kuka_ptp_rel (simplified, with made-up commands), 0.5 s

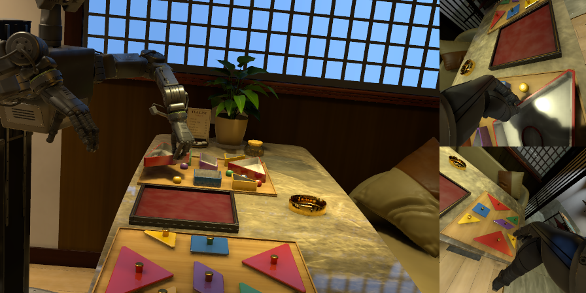R joints -63 73 91 125 88 -81 17, 365 -440 263, 0 0 -100, 100 0 0, 81, tips 13 -10 103, 18 89 104, 3 90 105, -11 90 102, -24 88 86. L joints 103 75 -118 133 71 -55 28, 385 234 80, -19 14 -97, -79 56 24, 0, tips 12 -32 104, 20 -41 105, 6 -43 105, -8 -34 50, -18 -33 45. Torso joints 627. Base. Camera 881 -1416 539, -20 95 -23, 97 23 10

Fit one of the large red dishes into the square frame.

R: PTP_REL {A1 0.00, A2 -0.19, A3 -0.02, A4 0.21, A5 -0.04, A6 0.06, A7 0.01}
L: PTP_REL {A1 -0.51, A2 -17.45, A3 1.70, A4 -8.48, A5 13.19, A6 5.05, A7 -22.32}
L: SET_ring({ring_x 0.1, ring_y -1.0, ring_z -1.6})
L: SET_little({little_x -0.2, little_y -0.8, little_z -1.6})
SET_torso({t1 0.9})
